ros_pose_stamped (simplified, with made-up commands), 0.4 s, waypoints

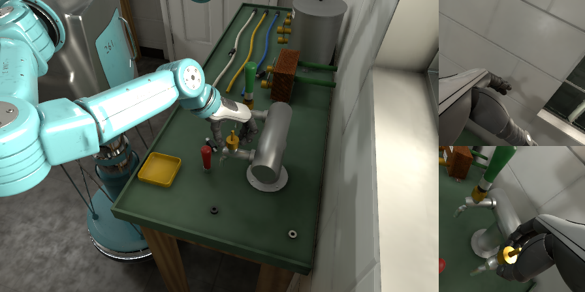R 455 -264 198, -1 -1 -100, 96 29 -1, 32, tips 14 23 125, 24 70 125, 6 71 125. L 486 -4 551, 36 -86 -35, -92 -38 -1, 96, tips 15 12 123, 21 -106 124, 4 -106 125. Base. Camera 453 -746 704, -4 68 -74, 100 4 -2
right_pose: {position: {x: 0.4553, y: -0.2637, z: 0.1983}, orientation: {x: -0.597, y: -0.802, z: 0.005, w: 0.001}}
right_gripper: {position: 0.0325}
right_thumb: {thumb_x: 0.0145, thumb_y: 0.0228, thumb_z: 0.1249}
right_index: {index_x: 0.0239, index_y: 0.0698, index_z: 0.1254}
right_middle: {middle_x: 0.0060, middle_y: 0.0707, middle_z: 0.1251}
left_pose: {position: {x: 0.4859, y: -0.0039, z: 0.5512}, orientation: {x: 0.681, y: -0.460, z: 0.476, w: 0.313}}
left_gripper: {position: 0.0960}
left_thumb: {thumb_x: 0.0152, thumb_y: 0.0119, thumb_z: 0.1231}
left_index: {index_x: 0.0212, index_y: -0.1056, index_z: 0.1243}
left_middle: {middle_x: 0.0041, middle_y: -0.1062, middle_z: 0.1253}
base: {forward: 0.0000, left: 0.0000, turn_left: 0.000}

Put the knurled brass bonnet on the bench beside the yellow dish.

right_pose: {position: {x: 0.4571, y: -0.2634, z: 0.1990}, orientation: {x: -0.885, y: -0.466, z: 0.002, w: 0.003}}
right_gripper: {position: 0.0323}
right_thumb: {thumb_x: 0.0146, thumb_y: 0.0226, thumb_z: 0.1249}
right_index: {index_x: 0.0239, index_y: 0.0696, index_z: 0.1253}
right_middle: {middle_x: 0.0060, middle_y: 0.0707, middle_z: 0.1250}
left_pose: {position: {x: 0.4861, y: -0.0034, z: 0.5509}, orientation: {x: 0.681, y: -0.460, z: 0.476, w: 0.312}}
